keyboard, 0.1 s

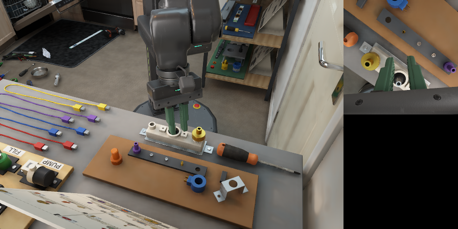R 13 427 426, 8 98 -20, -93 0 -38, 19. Camera 527, 0 67 74, 100 0 0

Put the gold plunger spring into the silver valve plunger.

> d2 f4 s13 i3 j1
